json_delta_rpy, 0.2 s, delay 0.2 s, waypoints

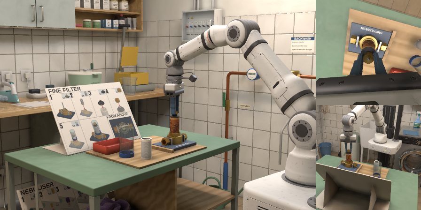R 700 0 165, 0 -1 -100, -47 88 -1, 24. Camera -574 1091 441, 78 -61 -15, -62 -79 0

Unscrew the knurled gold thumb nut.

{"arm": {"position": {"x": -0.6, "y": 1.2, "z": 0.0}, "rotation": {"roll": 0.0, "pitch": 0.0, "yaw": 12.5}, "grip": 0.00}}
